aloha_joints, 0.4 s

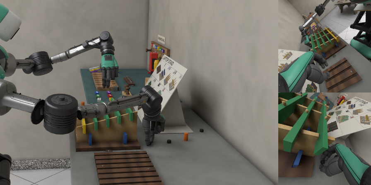R joints 91 37 -72 64 101 -65 -43, 667 -160 13, -1 0 -100, 44 90 0, 19, tips 15 30 124, 24 64 125, 6 64 126, -10 40 66, -21 39 60. L joints 91 44 -49 66 104 -104 -69, 586 255 140, 0 0 -100, 9 100 0, 18, tips 15 -31 124, 23 -64 126, 6 -63 125, -10 -40 66, -22 -39 59. Torso joints 147. Base. Camera 227 -1507 531, 28 93 -23, 96 -28 3
[1.593, 0.760, -0.862, 1.154, 1.823, -1.808, -1.196, 0.19, 0.015, -0.031, 0.124, 0.023, -0.064, 0.126, 0.006, -0.063, 0.125, -0.010, -0.040, 0.066, -0.022, -0.039, 0.059, 1.581, 0.646, -1.259, 1.124, 1.756, -1.142, -0.752, 0.20, 0.015, 0.030, 0.124, 0.024, 0.064, 0.125, 0.006, 0.064, 0.126, -0.010, 0.040, 0.066, -0.021, 0.039, 0.060, 0.147, 0.000, 0.000, 0.000]

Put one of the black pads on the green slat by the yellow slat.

[1.594, 0.758, -0.863, 1.151, 1.822, -1.808, -1.197, 0.19, 0.015, -0.030, 0.124, 0.023, -0.063, 0.125, 0.006, -0.063, 0.125, -0.010, -0.040, 0.065, -0.022, -0.039, 0.059, 1.574, 0.641, -1.258, 1.115, 1.754, -1.136, -0.760, 0.00, 0.015, 0.037, 0.124, 0.024, 0.054, 0.126, 0.006, 0.056, 0.126, -0.010, 0.040, 0.065, -0.021, 0.039, 0.060, 0.147, 0.000, 0.000, 0.000]
